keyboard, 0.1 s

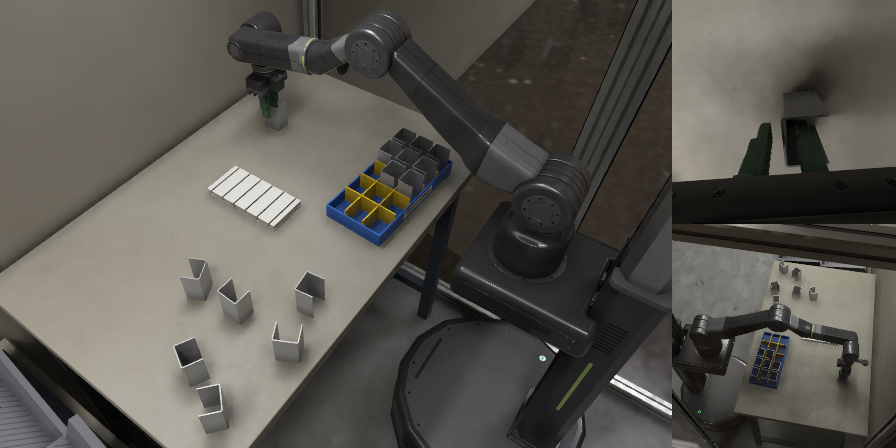R -172 898 1193, 0 100 0, 55 0 84, 24. Base. Camera 960, 0 75 66, 100 0 0

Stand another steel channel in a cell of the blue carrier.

> x24
